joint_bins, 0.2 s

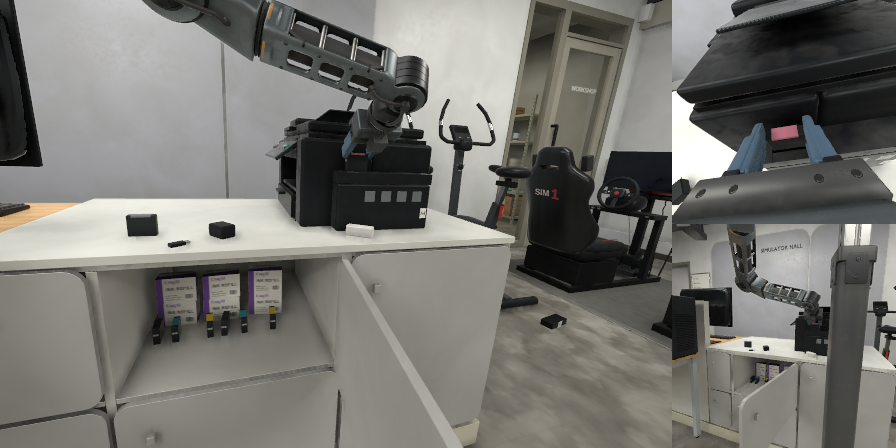R joints -21 63 125 119 11 -89 76, 736 -282 483, 84 -22 -49, -25 -97 -1, 51. Torso joints 386. Camera 149 156 480, 81 -54 -24, -54 -84 5

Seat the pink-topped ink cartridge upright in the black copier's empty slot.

128 127 129 125 129 130 127 131 128
